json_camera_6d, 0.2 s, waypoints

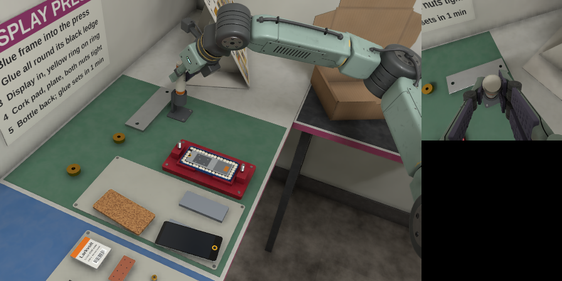R -77 -167 942, -49 22 84, 72 -45 54, 23. Base. Camera 661, 6 -72 -69
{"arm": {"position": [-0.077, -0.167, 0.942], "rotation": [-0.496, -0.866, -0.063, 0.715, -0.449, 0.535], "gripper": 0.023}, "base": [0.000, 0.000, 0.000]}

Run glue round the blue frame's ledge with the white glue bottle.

{"arm": {"position": [-0.078, -0.154, 0.954], "rotation": [-0.497, -0.865, -0.062, 0.715, -0.449, 0.536], "gripper": 0.020}, "base": [0.000, 0.000, 0.000]}
